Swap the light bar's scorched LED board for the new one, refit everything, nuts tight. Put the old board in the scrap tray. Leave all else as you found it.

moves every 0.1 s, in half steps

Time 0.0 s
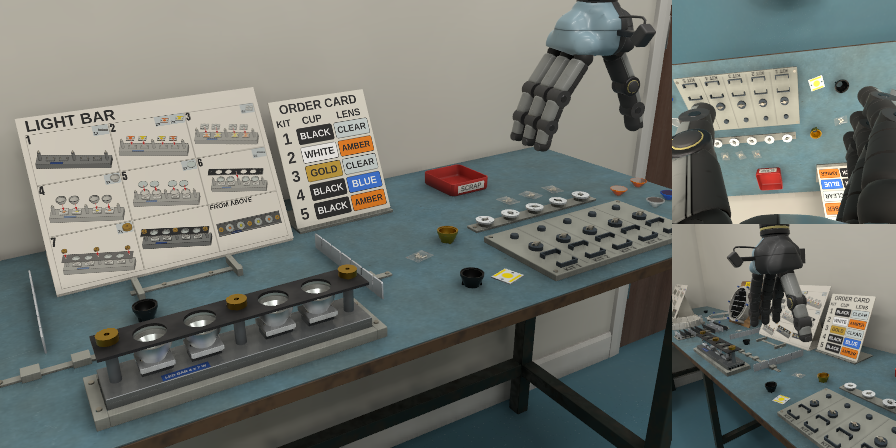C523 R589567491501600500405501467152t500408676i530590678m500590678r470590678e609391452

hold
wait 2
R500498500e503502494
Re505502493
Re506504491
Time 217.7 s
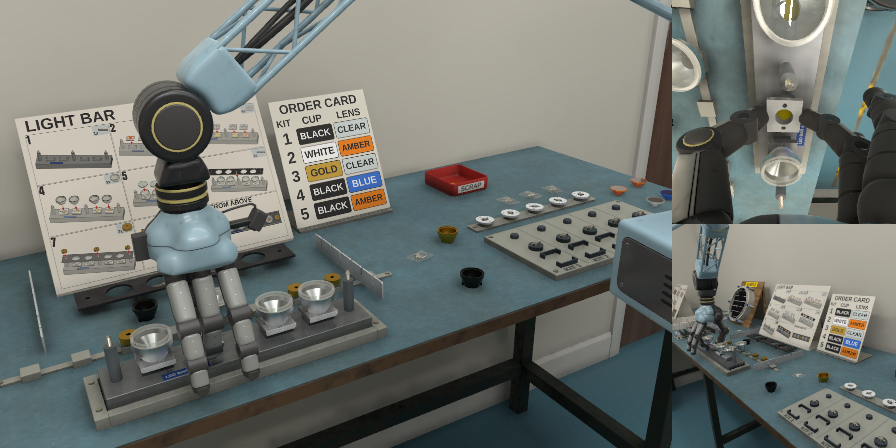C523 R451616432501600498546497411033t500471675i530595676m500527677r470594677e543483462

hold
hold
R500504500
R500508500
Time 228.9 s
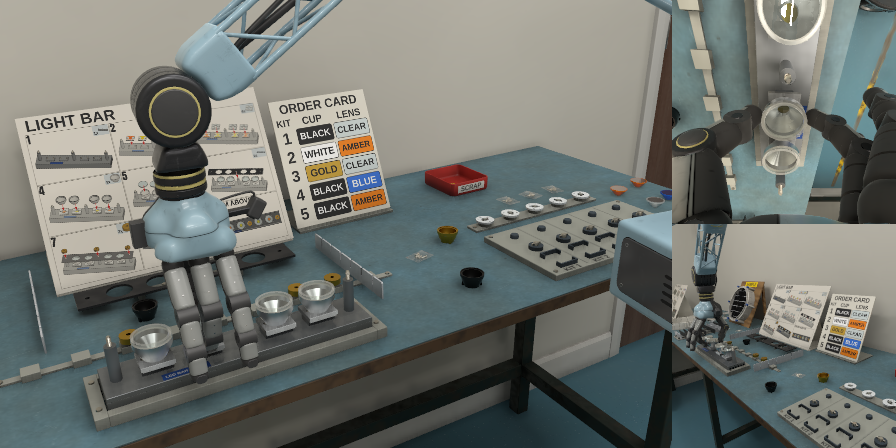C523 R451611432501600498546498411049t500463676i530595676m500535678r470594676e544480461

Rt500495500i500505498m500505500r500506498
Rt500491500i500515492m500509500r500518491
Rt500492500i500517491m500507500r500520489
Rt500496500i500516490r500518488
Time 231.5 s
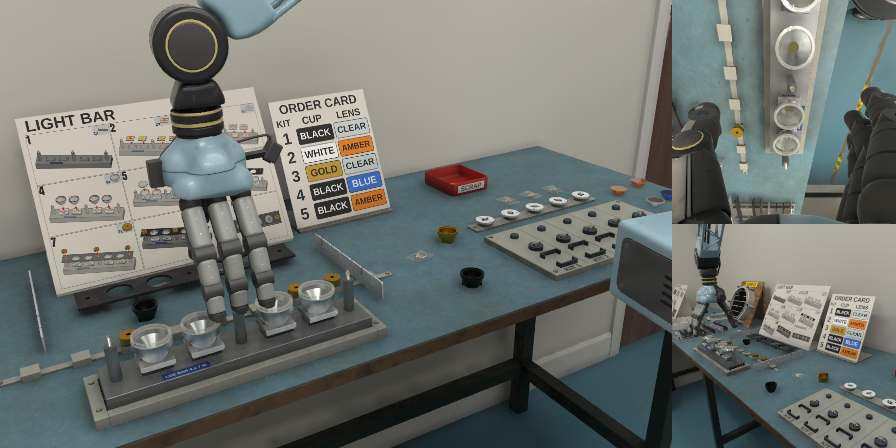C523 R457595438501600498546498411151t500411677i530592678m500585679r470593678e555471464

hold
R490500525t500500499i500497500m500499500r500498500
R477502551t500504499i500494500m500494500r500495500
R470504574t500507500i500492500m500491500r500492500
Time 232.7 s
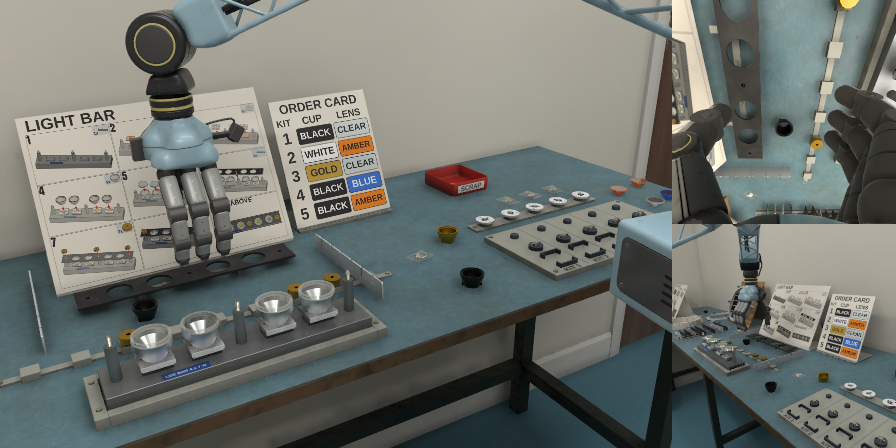C523 R439600482502600497547497412109t500428676i530562678m500561678r470563678e546495473

R465538577t500509499i500488500m500489500r500488500
R476546557t500509499i500488500m500489500r500488500
R484554534t500509500i500495500m500495500r500495500
R494550513t500510500i500495500m500496500r500495500e493538505
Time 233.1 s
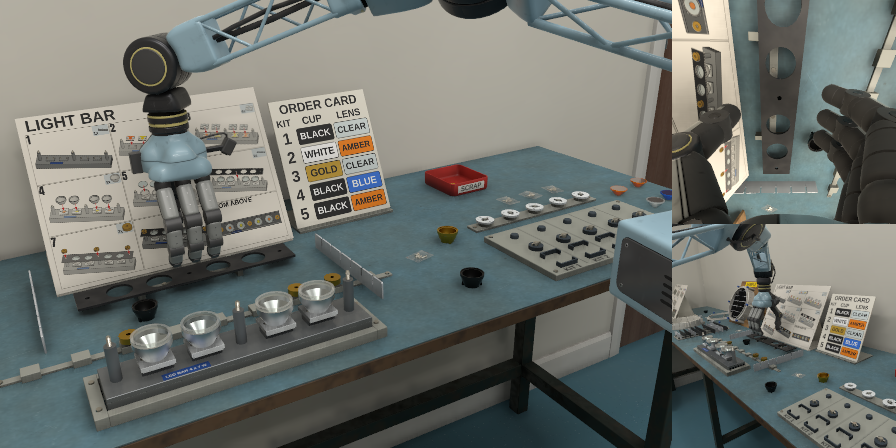C523 R433610495502600497547496412087t500438676i530549678m500549678r470549678e540509473

R497540504t500511500
R500522500t500511500m500498500
Rt500502500i500497500m500497500r500497500
R500500498t500501500i500499500m500499500r500499500
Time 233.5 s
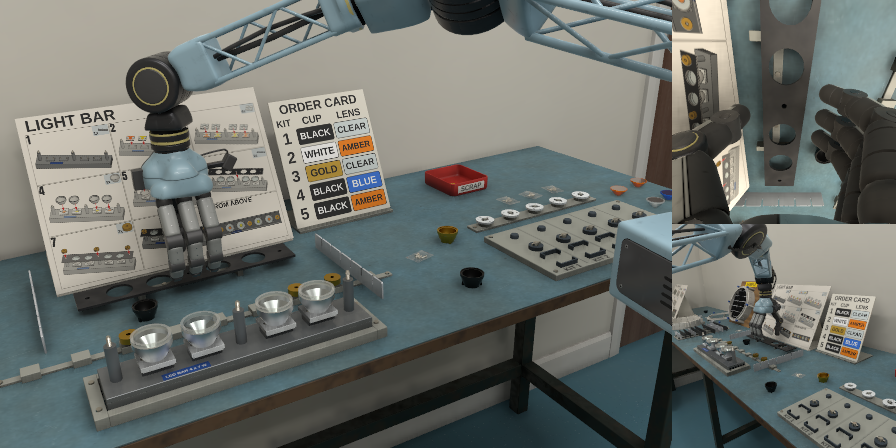C523 R433616496502600498547498412075t500449676i530547678m500547678r470547678e540512474

Rt500502500
Rt500504500i500499500m500499500r500499500
Rt500509500i500496500m500496500r500496500
R502506500t500502500i500501500m500501500r500501500
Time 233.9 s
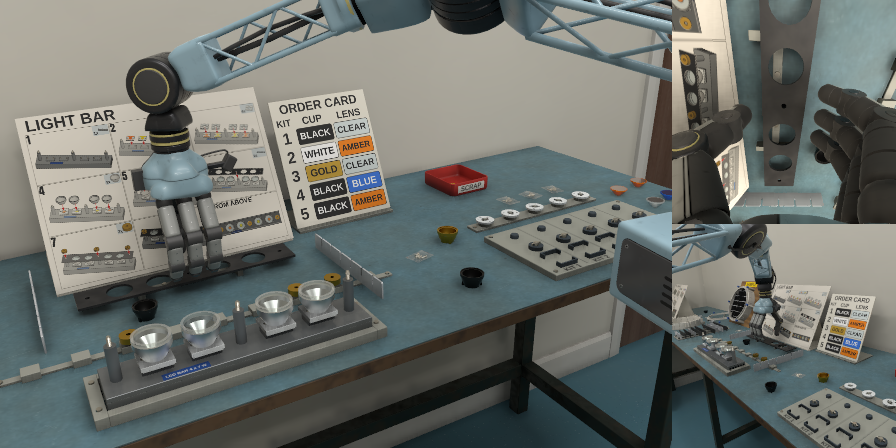C523 R433616495501600498547498412071t500451676i530545678m500545678r470545678e540512474

R500522500m500501500r500501500
R500530500
R500528500i500501500
R500520500
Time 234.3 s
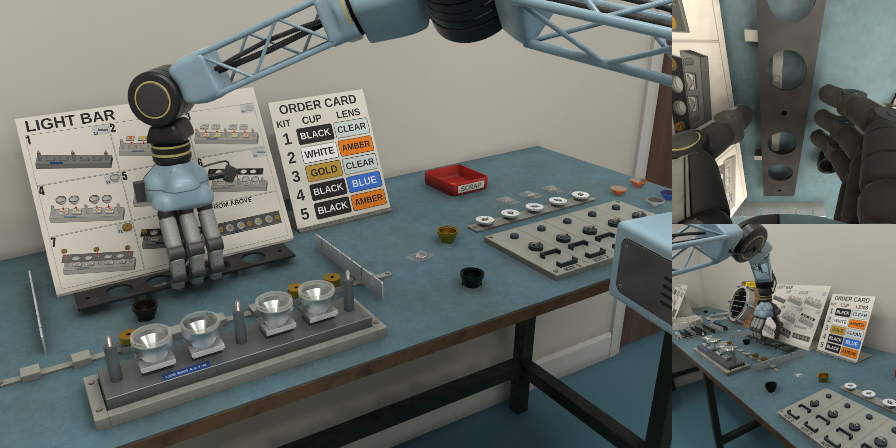C523 R433621495502600498547497412071t500452676i530546678m500546678r470546678e539515474

R500514500
R500508500
hold
hold
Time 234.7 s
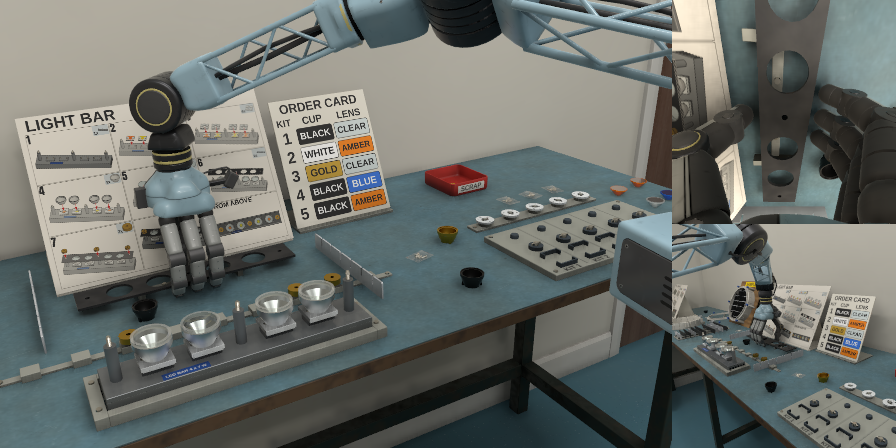C523 R433623495501600498547498412071t500452676i530546678m500546678r470546678e539516474

Rt500502500i500498500m500498500r500498500
Rt500505500i500495500m500495500r500495500
Rt500509500i500492500m500491500r500491500
Rt500510500i500490500m500495500r500490500
Rt500503500i500498500m500499500r500498500
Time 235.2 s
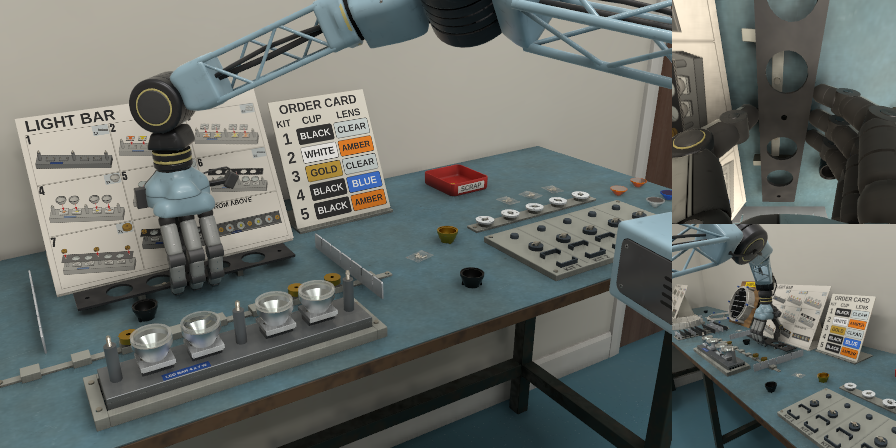C523 R433623495501600498547498412057t500459676i530539678m500539678r470538678e539516474

Rt500505499i500498500m500498500r500498500
Rt500507498i500497499m500496499r500497499
hold
R502498498t500509498i500494499m500494499r500494499
R502486500t500508499
R502470498
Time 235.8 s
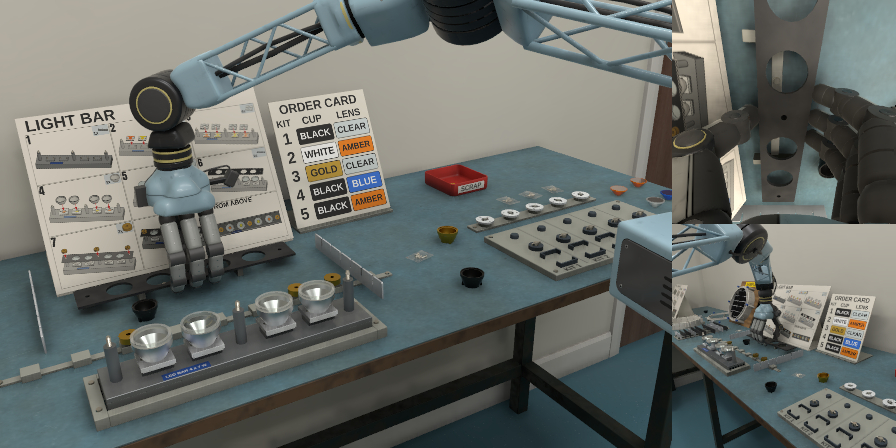C523 R433622495501600498547498412054t500460676i530538678m500538678r470537678e539516474

R506450491m500496500
R512436478i500496500
R526438454
R538448431
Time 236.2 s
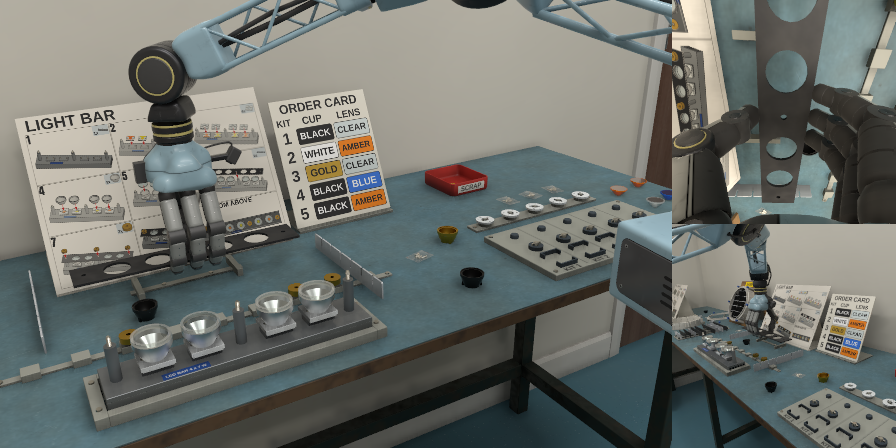C523 R437610488501600499546498411054t500460676i530538678m500538678r470537678e543504474

R544456420e538428504
R544456418
R544458418
R544458418
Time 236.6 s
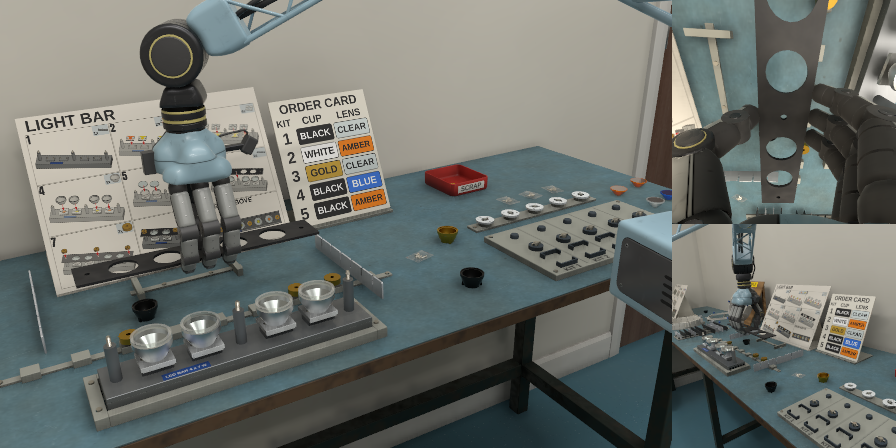C523 R446601471501600499546499411054t500461676i530538678m500538678r470537678e551488473

R544466416
R546474414
R547484412
R546492414e516462486
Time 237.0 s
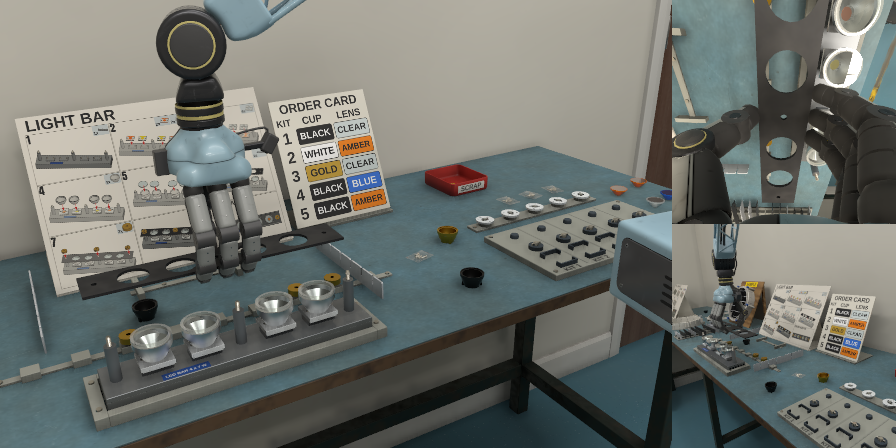C523 R456597452501600499546499411054t500461676i530538678m500538678r470537678e556475468

R541496422
R535500433
R527510448
R518522466
